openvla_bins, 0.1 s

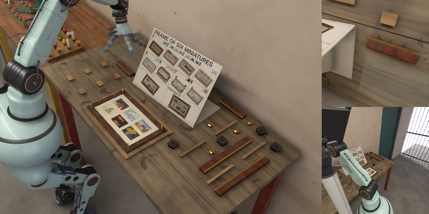R -177 -282 1688, 11 91 39, -34 -34 88, 142, tips 0 -109 127, 96 55 128, -95 55 129. Base. Camera 1075, 1 -72 -69

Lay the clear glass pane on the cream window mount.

137 115 140 124 120 117 255 128 128 128 128 128 128 128 128 128 128 128 128
